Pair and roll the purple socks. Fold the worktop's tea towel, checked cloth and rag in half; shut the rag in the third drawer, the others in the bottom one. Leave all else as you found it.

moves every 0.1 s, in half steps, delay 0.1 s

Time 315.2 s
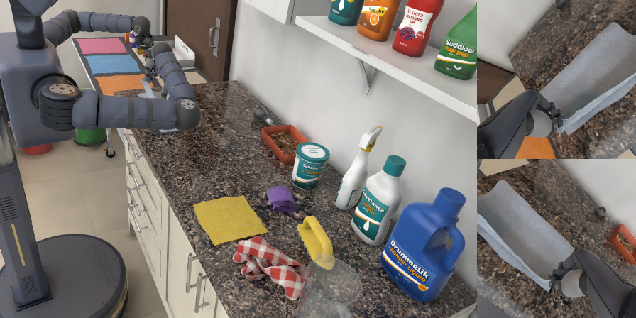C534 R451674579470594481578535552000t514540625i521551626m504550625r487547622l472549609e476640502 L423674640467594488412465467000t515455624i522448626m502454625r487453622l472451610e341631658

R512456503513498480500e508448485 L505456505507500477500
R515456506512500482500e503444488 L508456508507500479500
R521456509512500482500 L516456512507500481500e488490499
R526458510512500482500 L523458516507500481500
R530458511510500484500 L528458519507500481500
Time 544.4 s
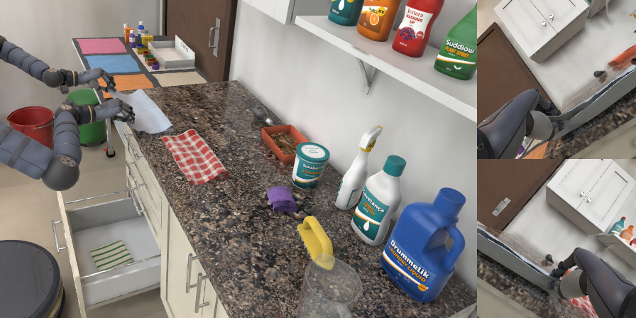C534 R419680563561569539558427537000t516536626i522550626m509552627r487547622l473549609e400667457 L389680619566569530437573472000t515462625i522449626m502451625r488453622l472451609e271655636

R490464491494500509500 L490464491496500509500
R490464489494500509500 L488464491496500509500e500468510
R488466489496500509500 L486466489495500511500
R486468489496500509500 L488468489496500509500
R490480491 L492480492497500505500
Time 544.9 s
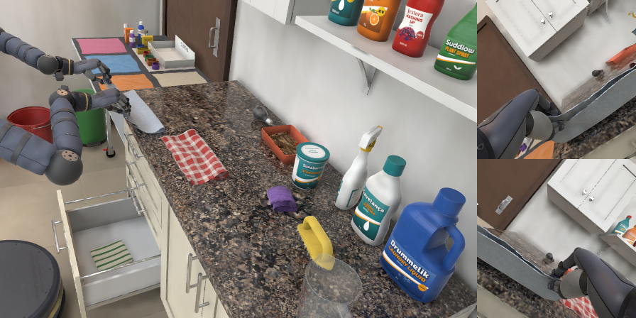C534 R416671560556575535564434540000t516536626i522550626m509552627r487547622l473549609e402663458 L386671616560575527432566469000t515462625i522449626m502451625r488453622l472451609e271648639

R497492497498500501500
R500500500
hold
hold
hold
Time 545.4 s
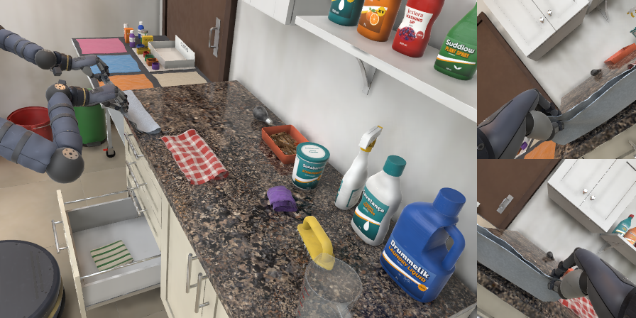C534 R415669559554577534565436541000t516536626i522550626m509552627r487547622l473549609e403662458 L385670615559576526431565468000t515462625i522449626m502451625r488453622l472451609e271647639

L500498500
hold
hold
L500498500
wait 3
R486488490497500503500e506488501 L486488490499500506500
R472478481494500509500e508484502 L472478481496500509500
R469476474493500511500e506486499 L467478476496500509500
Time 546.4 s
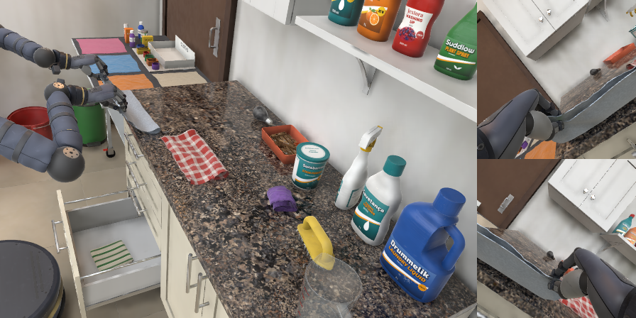C534 R412667557552579533566438542000t516536626i522550626m509552627r487547622l473549609e403661458 L382667614556579525428562467000t515462625i522449626m502451625r488453622l472451609e270645639

R471486473494500509500e503494497 L469488474496500509500
R476500472494500509500e500500492 L476498472495500511500
R480510471494500509500e500502484 L483510469495500511500
R485520468496500509500e498504475 L485520466496500509500
R488526464496500509500 L487526466498500510500
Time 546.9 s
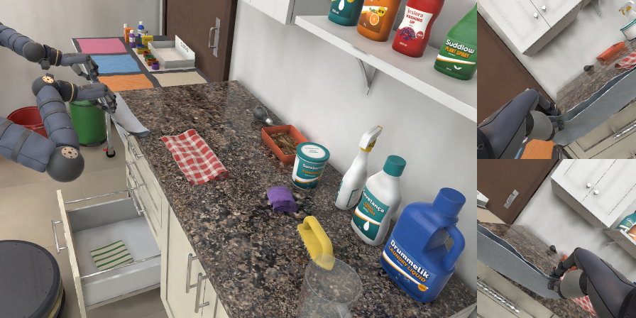C534 R406668550545584529571446545000t516536626i522550626m509552627r487547622l473549609e403660455 L376668606549584522423554465000t515462625i522449626m502451625r488453622l472451609e271645639

R489530467494500509500 L489528467496500509500
R492530471494500509500 L492530471496500509500
R495532476494500509500 L493534476495500511500
R495534478493500511500 L495536478495500511500
R496536481491500510500 L497536479495500513500
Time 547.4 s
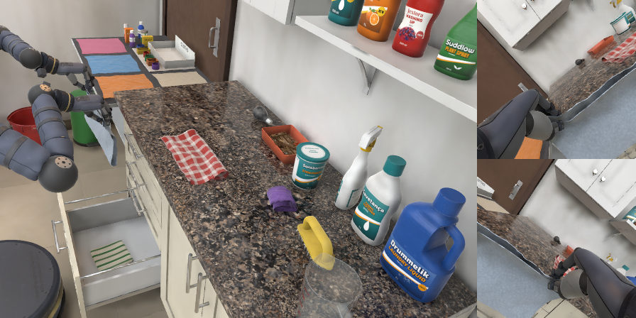C534 R404676543539589525575454548000t516536626i522550626m509552627r487547622l473549609e402662448 L373676599542589519419546463000t515462625i522449626m502451625r488453622l472451609e275649638

R498540481491500510500 L498538481495500513500
R500542484493500513500e493502478 L500542484495500513500
R499540485493500513500m496486493e494500480 L501540488495500511500
R500524492 L500524492496500507500
R500510498 L499510498
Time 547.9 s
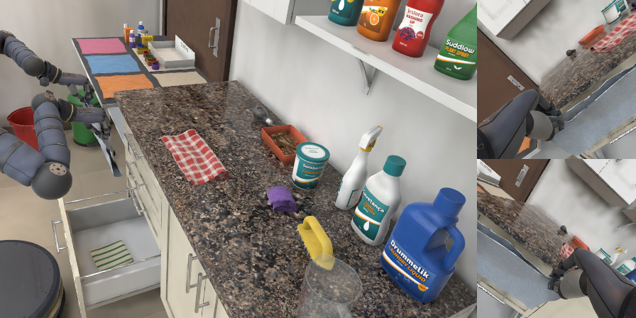C534 R403686538529594519579465550000t516536626i522550626m508552627r487547622l473549609e400664442 L373686594532594515415535461000t515462625i522449626m502451625r488453622l472451609e280653637

hold
hold
hold
R500500498
R500504498e502504500 L500504500e501500502
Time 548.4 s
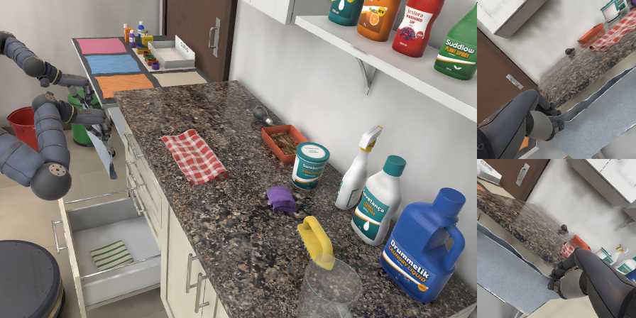C534 R403687538529594519579465550000t516536626i522550626m508552627r487547622l473549609e400664442 L373687594531594514415535461000t515462625i522449626m502451625r488453622l472451609e280654637

R500512500e501512502 L500512500e501508502
R500520500e501520502 L500520500e500518502
R500526500e500528502 L500526500e498526500
R500534500e500534500 L500534500e498534500
R500540500e500540500 L500540500e498540500
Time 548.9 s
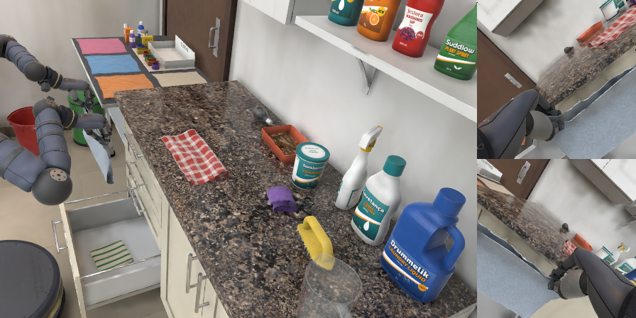C534 R403693538529594519579465550000t516536626i522550626m508552627r487547622l473549609e400670442 L373693594531594514415535461000t515462625i522449626m502451625r488453622l472451609e280659637

R500546498e498544500 L500546500e498544500
R500552498e497546497 L500552500e498546500
R500550500e498544500 L500550500e498544500
R500542500e500542502 L500542500e498542500
R500538500e501540502 L500538500e498540500
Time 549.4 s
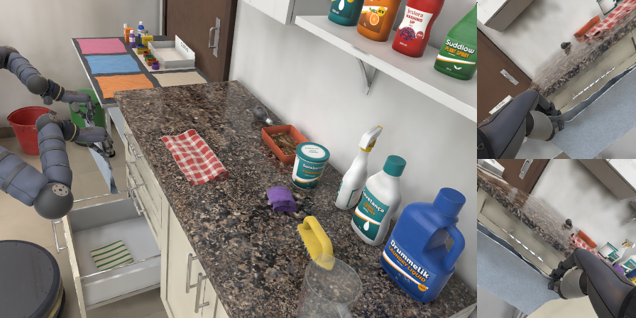C534 R403705538529594518579465550000t516536626i522550626m508552627r487547622l473549609e399680442 L373705594531594514415535461000t515462625i522449626m502451625r488453622l472451609e280669637

R498538500e502540500 L498538500e500540500
R500540500e502542500 L498540500e500540502
R500546498e500546500 L500544500e498544500
R500544498e500544500 L500544500e498544500
R500542500e500542502 L500542500e498542500
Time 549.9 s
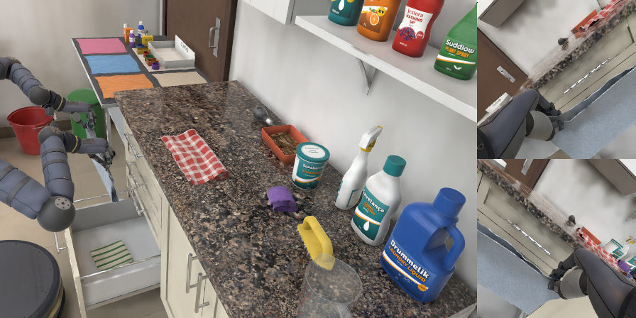C534 R403717538529594519579465550000t516536626i522550626m508552627r487547622l473549609e399694442 L373717594531594514415535461000t515462625i522449626m502451625r488453622l472451609e280683637

R500538500e500540502 L500540500e498540500
R500540500e500540500 L500540500e500538500
R500538500e502540500 L500538500e500538500
R500538500e501540502 L500538500e500540502
R500542500e500542500 L500542500e498542500
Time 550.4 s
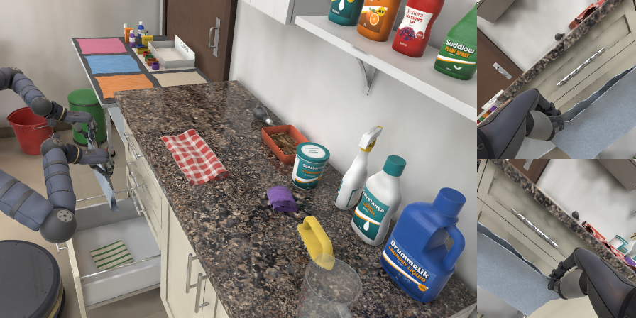C534 R403727538529594519579465550000t516536626i522550626m508552627r487547622l473549609e399702442 L373727594531594514415535461000t515462625i522449626m502451625r488453622l472451609e280691637

R500542500e500542500 L500542502e498542500
R500542498e500542500 L500540500e498542500
R500538498e502540500 L500538500e500540500
R500542500e500542500 L498542500e500540500
R500542500e500542502 L498542500e498540500
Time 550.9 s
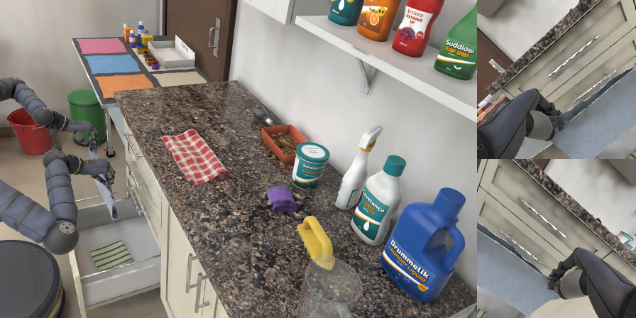C534 R403739538529594519579465550000t516536626i522550626m508552627r487547622l473549609e399716442 L373739594531594514415535461000t515462625i522449626m502451625r488453622l472451609e280705637

R498540500e500540502 L500540500e498540500
R498536500e502538500 L500538500e500538500
R500540500e500540500 L500540500e500540500
R500540498e500540500 L500540500e500540500
R500540498e500540500 L500540500e500540500
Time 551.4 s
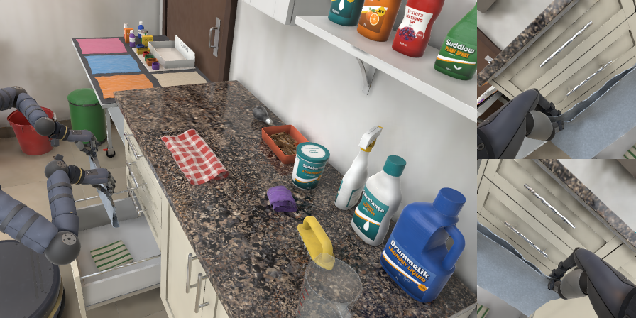C534 R403750538529594519579465550000t516536626i522550626m508552627r487547622l473549609e399727442 L373750594531594514415535461000t515462625i522449626m502451625r488453622l472451609e280715637

R500540500e502540500 L500540500e500540500
R500540500e501542502 L500540500e498542500
R500542500e500542502 L500542500e498542500
R500540500e500540500 L500540500e498540500
R500540500e500540500 L500538500e500538500
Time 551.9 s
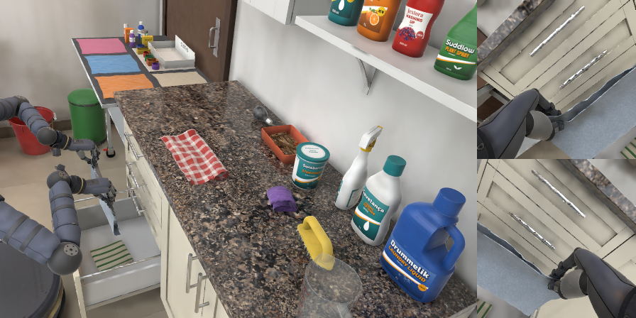C534 R403761538529594519579465550000t516536626i522550626m508552627r487547622l473549609e399737442 L373761594531594514415535461000t515462625i522449626m502451625r488453622l472451609e280727637

R500540500e500540500 L500540500e500538500
R500538498e502538500 L500538500e500538502
R500540498e502540500 L500540500e498540501
R500538500e501542502 L498538500e498542500
R500534500e501540502 L498534500e500538502
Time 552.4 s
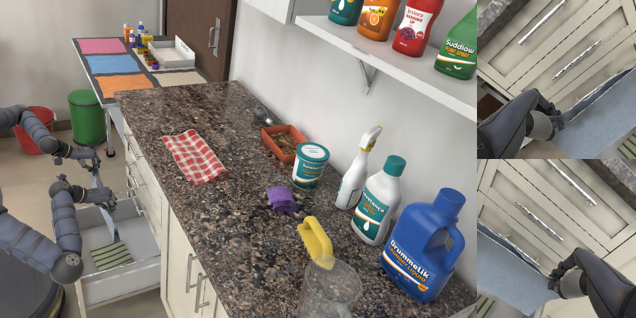C534 R403772538529594519579465550000t516536626i522550626m508552627r487547622l473549609e399748442 L373772594532594514415535461000t515462625i522449626m502451625r488453622l472451609e280737637

R500528500e503534503 L500528500e501532502
R500520498e501524502 L500522500e500524502
R500512500e500514502 L500512500e498514500
R500506500
hold
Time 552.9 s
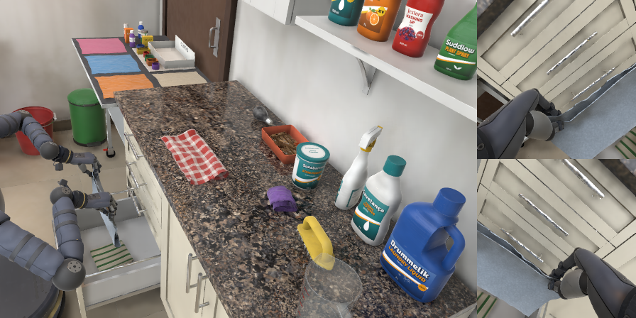C534 R403776538529594519579465550000t516536626i522550626m508552627r487547622l473549609e400754442 L373776594532594514415535461000t515462625i522449626m502451625r488453622l472451609e281743637

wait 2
L500502502
R499504498500500502500 L500504500500500502500
R493526494493500511500 L493528496496500509500
R488554491487500520500 L487554493491500521500
R484568490484500523500 L484568490488500524500
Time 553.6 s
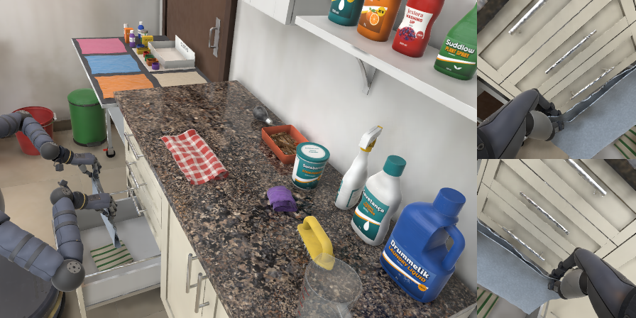C534 R402780537524596516581471551000t516536626i522550626m508552627r487547622l473549609e399755442 L371780593527596512413530460000t515462625i522449626m502451625r488453622l472451609e281744636

R484568488484500523500 L484568490488502524500
R484564488487500522500e494510499 L484566490488502524500
R486562490487500522500 L485564492490500524500e509512496
R488562491487500520500 L485562492491500522500e509510496
R486560490488500518500 L485558492491500521500e510510494
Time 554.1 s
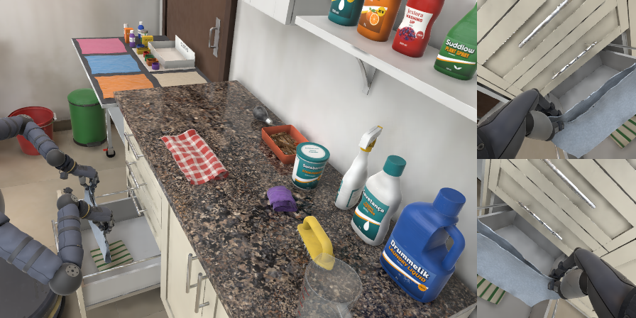C534 R397797534506600504584493553000t516536626i522550626m508552627r487547622l473549609e397758441 L367797591507600503409508459000t515462625i522449626m502451625r488453622l472451609e282747635

R486558490488500518500 L485558492492500519500e508512494
R487556493490500518500 L485556492492500519500
R487554493490500516500 L485554492492500517500
R486552490490500516500 L485552492494500517500
R486552490490500516500 L485552494494500517500
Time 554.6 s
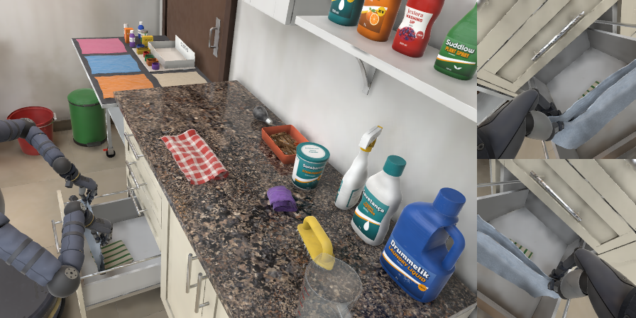C534 R393812532490599494584512553000t516536626i522550626m508552627r487547622l473549609e395762442 L363812588490599495409488459000t515462625i522449626m502451625r488453622l472451609e284751633

R487550493490500514500 L487550493492500517500
R489546493491500512500 L489546495493500513500
R491544494491500510500 L491544496495500511500
R495540497494500509500 L495540497495500511500
R498536500496500507500 L498536500496500509500
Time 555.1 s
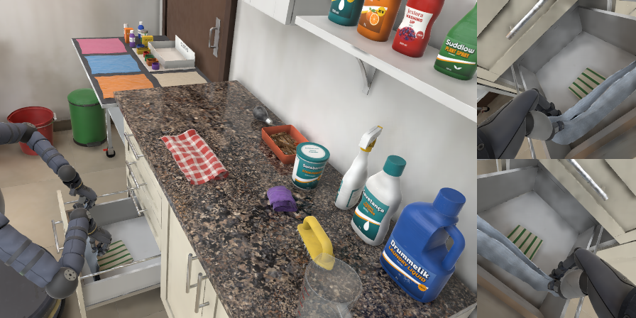C534 R389825529477596485581527551000t516536626i522550626m508552627r487547622l473549609e392766443 L359825586476596489412474460000t515462625i522449626m502451625r488453622l472451609e286755631

R502532500497500505500e500502508 L500532502498500508500
R504528501497500505500 L501528502499502506500
R506526501497500503500 L503526503e511502496
R504526501497500503500 L503526503499500504500
R506524501 L505524503
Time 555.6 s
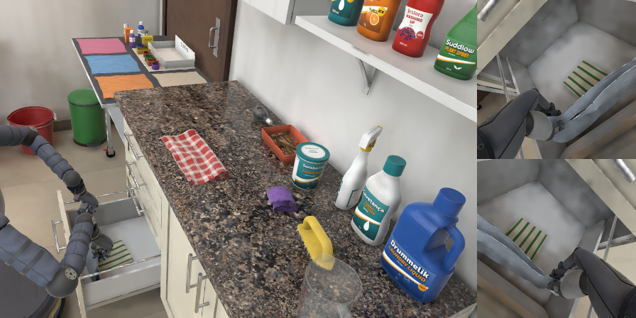C534 R389833530472594482580534550000t516536626i522550626m508552627r487547622l473549609e392768446 L359834586470594486414467462000t515462625i522449626m502451625r488453622l472451609e288758629

R508524502 L507524504
R509524504 L509524506
R511524507 L510524509
R517524508 L514524510
R519524508 L518522510
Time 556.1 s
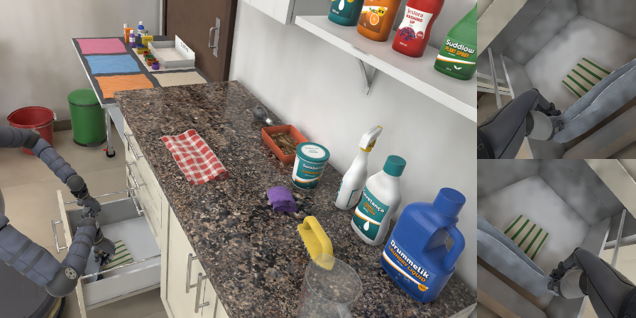C534 R391841531471594481579535550000t516536626i522550626m508552627r487547622l473549609e390770448 L361841587468594486414465461000t515462625i522449626m502451625r488453622l472451609e291761627

R522522511 L522522513
R524522512 L523522514
R526522512 L525522514
R525520514 L525520516
R519512508 L518512510
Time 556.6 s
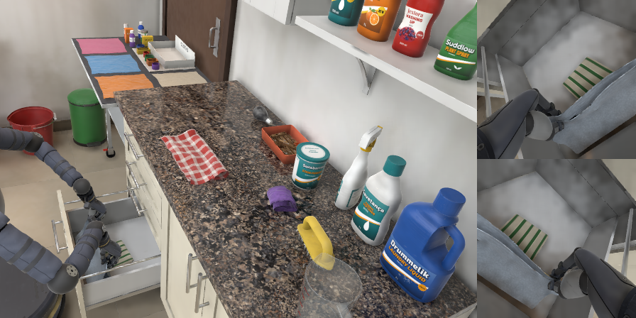C534 R397847534471594481579535550000t516536626i522550626m508552627r487547622l473549609e390771453 L367847590468594486414465461000t515462625i522449626m502451625r488453622l472451609e296763624

hold
hold
R502498500
L500500502
hold
